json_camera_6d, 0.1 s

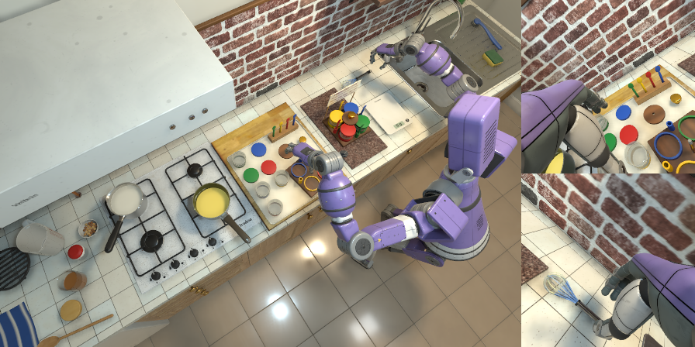R 589 -554 1596, -2 39 92, -69 -68 27, 39, tips 15 20 125, 24 73 126, 6 74 125, -10 40 66. L 160 -53 1230, -5 35 94, 60 76 -25, 96, tips 15 12 123, 21 -106 124, 4 -106 125, -13 -107 122. Base. Camera 1411, 1 -40 -92
{"right": {"position": [0.589, -0.554, 1.596], "rotation": [-0.728, 0.626, -0.280, -0.685, -0.678, 0.266], "gripper": 0.039, "thumb": [0.015, 0.020, 0.125], "index": [0.024, 0.073, 0.126], "middle": [0.006, 0.074, 0.125], "ring": [-0.010, 0.040, 0.066]}, "left": {"position": [0.160, -0.053, 1.230], "rotation": [0.800, -0.548, 0.245, 0.598, 0.761, -0.251], "gripper": 0.096, "thumb": [0.015, 0.012, 0.123], "index": [0.021, -0.106, 0.124], "middle": [0.004, -0.106, 0.125], "ring": [-0.013, -0.107, 0.122]}, "base": [0.000, 0.000, 0.000]}

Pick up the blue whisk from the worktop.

{"right": {"position": [0.581, -0.570, 1.644], "rotation": [-0.774, 0.577, -0.259, -0.633, -0.717, 0.292], "gripper": 0.034, "thumb": [0.015, 0.024, 0.124], "index": [0.024, 0.070, 0.125], "middle": [0.006, 0.070, 0.124], "ring": [-0.010, 0.040, 0.066]}, "left": {"position": [0.160, -0.053, 1.230], "rotation": [0.800, -0.548, 0.244, 0.598, 0.761, -0.251], "gripper": 0.096, "thumb": [0.015, 0.012, 0.123], "index": [0.021, -0.106, 0.124], "middle": [0.004, -0.106, 0.125], "ring": [-0.013, -0.107, 0.122]}, "base": [0.000, 0.000, 0.000]}
